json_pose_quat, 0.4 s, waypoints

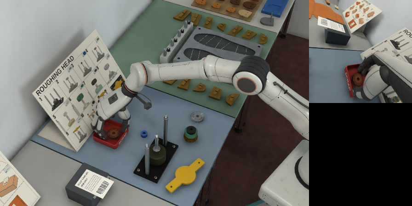R 765 347 29, 0 0 -100, 48 88 0, 58, tips 22 27 177, 33 107 178, 9 107 178, -14 59 85, -31 57 77. Base. Camera -92 1006 1350, 47 -49 -73, -72 -69 0
{"arm": {"position": [0.765, 0.347, 0.029], "rotation": [0.002, -0.245, -0.969, 0.000], "gripper": 0.058, "thumb": [0.022, 0.027, 0.177], "index": [0.033, 0.107, 0.178], "middle": [0.009, 0.107, 0.178], "ring": [-0.014, 0.059, 0.085], "little": [-0.031, 0.057, 0.077]}, "base": [0.000, 0.000, 0.000]}

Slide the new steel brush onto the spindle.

{"arm": {"position": [0.761, 0.340, 0.068], "rotation": [0.001, -0.248, -0.969, 0.000], "index": [0.033, 0.106, 0.178], "middle": [0.009, 0.106, 0.178], "ring": [-0.014, 0.059, 0.089], "little": [-0.031, 0.057, 0.082]}}
